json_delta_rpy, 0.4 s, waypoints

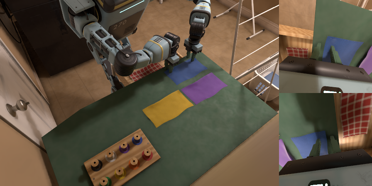R 417 60 814, 9 -1 -100, -98 18 -9, 32. L 448 239 814, 8 -2 -100, 98 -19 8, 31. Base. Camera 859 -602 1645, -42 40 -81, 68 73 0

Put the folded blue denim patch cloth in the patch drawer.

{"right": {"position": {"x": 3.0, "y": 0.1, "z": -5.3}, "grip": 0.20}, "left": {"position": {"x": 3.7, "y": -0.9, "z": -7.3}, "rotation": {"roll": -0.4, "pitch": -0.3, "yaw": 0.0}, "grip": 0.20}, "base": {"forward": -0.4, "left": 0.0, "turn_left": 0.0}}
